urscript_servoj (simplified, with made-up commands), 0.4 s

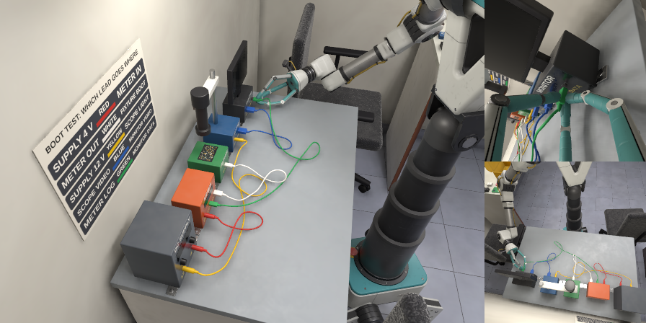R joints -39 37 7 80 -9 44 -139, 382 -479 835, 92 34 -18, -19 -3 -98, 1, tips 0 -14 197, 4 2 199, -2 2 199. Torso joints 469. Base. Camera 624 592 1635, -12 -69 -71, -99 16 0
servoj([-0.6789, 0.6537, 0.1247, 1.3972, -0.1600, 0.7729, -2.4209])
rq_move(253)
set_thumb([0.000, -0.014, 0.197])
set_index([0.004, 0.002, 0.199])
set_middle([-0.002, 0.002, 0.199])
set_torso([0.469])
set_base([0.000, 0.000, 0.0000])

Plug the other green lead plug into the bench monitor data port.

servoj([-0.6821, 0.6654, 0.1334, 1.4224, -0.1823, 0.7193, -2.4212])
rq_move(172)
set_thumb([0.000, 0.018, 0.183])
set_index([-0.040, -0.023, 0.169])
set_middle([0.040, -0.023, 0.169])
set_base([0.000, 0.000, 0.0001])
